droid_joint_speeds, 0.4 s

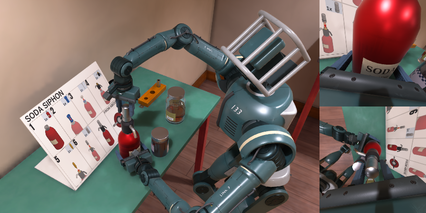R joints 127 5 -121 62 135 -87 160, 526 -33 1112, 0 0 -100, 91 -42 0, 41. L joints 58 33 -89 90 -139 -6 22, 530 -41 878, 45 -88 -17, -89 -46 1, 103. Torso joints 370. Base. Camera 425 846 1914, -3 -75 -66, -100 4 0

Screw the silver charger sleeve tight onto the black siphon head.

[0.04, -0.03, 0.05, -0.11, 0.02, -0.12, -0.02, 0.51, -0.04, 0.16, 0.03, 0.16, 0.00, 0.00, -0.04, 0.00, 0.000, 0.000, 0.000, 0.000]
